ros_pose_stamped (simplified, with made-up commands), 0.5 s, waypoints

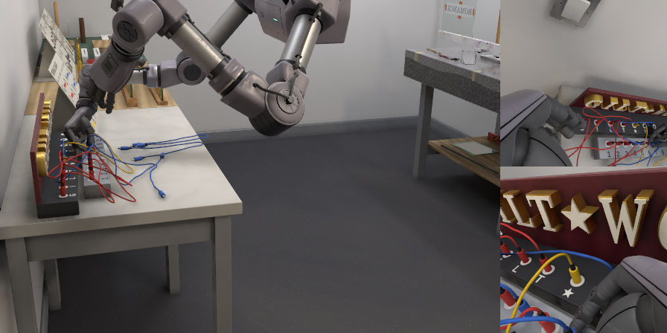R 574 -230 62, -34 61 -72, 94 30 -19, 0, tips 14 35 125, 21 55 126, 5 45 63, -12 43 56, -28 40 51. L 498 250 369, -33 -83 -46, -84 3 55, 96, tips 15 12 123, 26 -105 124, 5 -106 125, -16 -106 122, -40 -102 103. Base. Camera 580 1627 648, -25 -91 -34, -96 26 0
right_pose: {position: {x: 0.5743, y: -0.2296, z: 0.0624}, orientation: {x: -0.575, y: -0.727, z: -0.145, w: 0.347}}
right_gripper: {position: 0.0001}
right_thumb: {thumb_x: 0.0142, thumb_y: 0.0349, thumb_z: 0.1248}
right_index: {index_x: 0.0212, index_y: 0.0554, index_z: 0.1257}
right_middle: {middle_x: 0.0050, middle_y: 0.0447, middle_z: 0.0633}
right_ring: {ring_x: -0.0118, ring_y: 0.0431, ring_z: 0.0559}
right_little: {little_x: -0.0277, little_y: 0.0399, little_z: 0.0514}
left_pose: {position: {x: 0.4980, y: 0.2499, z: 0.3687}, orientation: {x: 0.685, y: -0.510, z: 0.136, w: 0.502}}
left_gripper: {position: 0.0960}
left_thumb: {thumb_x: 0.0150, thumb_y: 0.0120, thumb_z: 0.1231}
left_index: {index_x: 0.0259, index_y: -0.1054, index_z: 0.1244}
left_middle: {middle_x: 0.0050, middle_y: -0.1062, middle_z: 0.1253}
left_ring: {ring_x: -0.0161, ring_y: -0.1063, ring_z: 0.1217}
left_little: {little_x: -0.0397, little_y: -0.1021, little_z: 0.1032}
base: {forward: 0.0000, left: 0.0000, turn_left: 0.000}

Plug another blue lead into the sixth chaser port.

right_pose: {position: {x: 0.5724, y: -0.2290, z: 0.0604}, orientation: {x: -0.574, y: -0.727, z: -0.144, w: 0.347}}
right_gripper: {position: 0.0000}
right_thumb: {thumb_x: 0.0156, thumb_y: 0.0438, thumb_z: 0.1213}
right_index: {index_x: 0.0206, index_y: 0.0486, index_z: 0.1222}
right_middle: {middle_x: 0.0050, middle_y: 0.0439, middle_z: 0.0673}
right_ring: {ring_x: -0.0118, ring_y: 0.0421, ring_z: 0.0594}
right_little: {little_x: -0.0273, little_y: 0.0390, little_z: 0.0544}
left_pose: {position: {x: 0.4977, y: 0.2501, z: 0.3680}, orientation: {x: 0.685, y: -0.510, z: 0.136, w: 0.502}}
base: {forward: -0.0001, left: 0.0007, turn_left: 0.000}
